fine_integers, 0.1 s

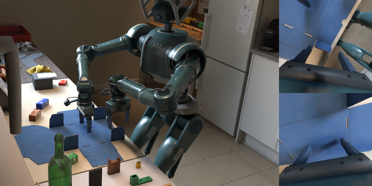R 443 -36 785, -3 1 -100, -1 -100 0, 96. L 336 119 853, -7 0 -100, -98 -20 7, 88. Base. Camera 989 1399 1602, -47 -80 -38, -87 48 6
44282,-3564,78473,-31364,218,400,9619,33610,11942,85331,23995,-19600,-861,8771,0,0,0

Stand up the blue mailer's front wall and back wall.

44292,-3644,77249,-31434,225,151,9619,33637,11911,84113,22221,-22149,82,8771,-9,-6,-1
